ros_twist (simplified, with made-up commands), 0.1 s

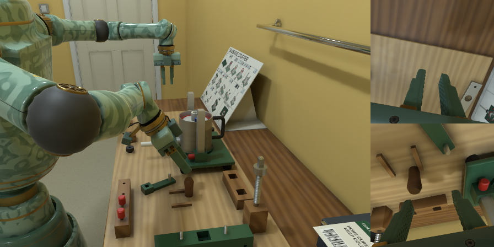R 506 -177 97, 53 0 -85, -1 100 -1, 58. L 524 399 159, 1 0 -100, 100 -3 1, 22. Base. Camera 412 -822 485, 14 91 -39, 99 -15 -1

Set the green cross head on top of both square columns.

right_twist: {linear: {x: 0.006, y: -0.260, z: 0.019}, angular: {x: -0.01, y: 0.68, z: -0.04}}
right_gripper: {position: 0.058}
left_twist: {linear: {x: 0.000, y: 0.000, z: 0.000}, angular: {x: 0.00, y: 0.00, z: 0.00}}
left_gripper: {position: 0.022}
cmd_vel: {linear: {x: 0.000, y: 0.000}, angular: {z: 0.00}}
